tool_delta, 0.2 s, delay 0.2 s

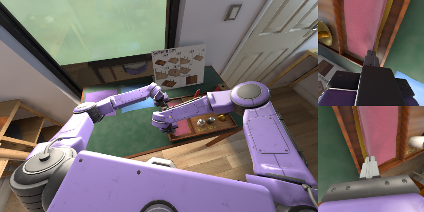R 93 652 232, 41 91 8, 89 -42 19, 2. L 55 652 408, 41 91 9, -89 42 -19, 2. Base. Head 10 58. Camera 689, 0 85 53, 100 0 0

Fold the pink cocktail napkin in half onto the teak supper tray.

R500497501500500500501 L500504501500500500501 B500500500 E500500
